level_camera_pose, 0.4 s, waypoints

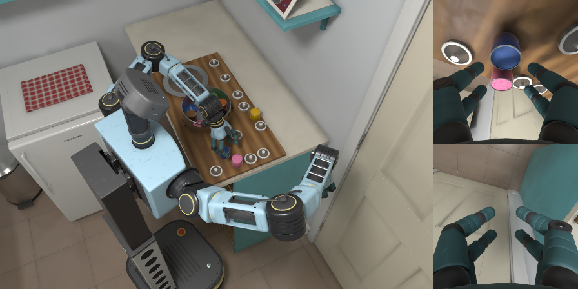R 318 1188 654, 8 99 7, -64 0 77, 26, tips 19 -21 131, 19 21 131, -19 21 131, -19 -21 131. L 0 1250 882, 27 94 -19, 56 0 83, 56, tips 19 37 131, 19 -36 131, -19 -36 131, -19 36 131. Base. Camera 1337, -3 81 58, 100 4 0
R579797414508599507436500577026t500500500i500500500m500500500r500500500 L500813470527594481556500583056t500500500i500500500m500500500r500500500 B500500500

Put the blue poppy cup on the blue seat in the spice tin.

R579797414507600506436500577026t500500499i500500499m500500499r500500499 L500818471528594481556500583057i500499500m500499500r500501500
